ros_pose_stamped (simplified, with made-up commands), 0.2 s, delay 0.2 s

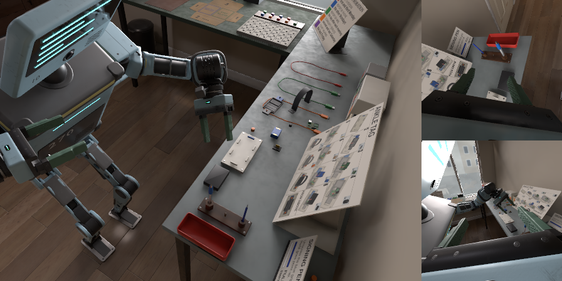R 345 -122 360, 26 96 -7, 96 -25 12, 110. L 549 183 195, 51 -50 -71, -84 -12 -52, 72. Camera 798 -313 806, -32 58 -75, 85 53 5
right_pose: {position: {x: 0.3453, y: -0.1224, z: 0.3599}, orientation: {x: -0.554, y: -0.477, z: -0.565, w: 0.381}}
right_gripper: {position: 0.1100}
left_pose: {position: {x: 0.5491, y: 0.1828, z: 0.1952}, orientation: {x: -0.641, y: 0.665, z: -0.384, w: 0.011}}
left_gripper: {position: 0.0720}

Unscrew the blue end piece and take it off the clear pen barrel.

right_pose: {position: {x: 0.3452, y: -0.1227, z: 0.3600}, orientation: {x: -0.554, y: -0.477, z: -0.565, w: 0.382}}
left_pose: {position: {x: 0.5716, y: 0.1341, z: 0.1840}, orientation: {x: -0.358, y: 0.897, z: -0.238, w: 0.104}}
left_gripper: {position: 0.0640}
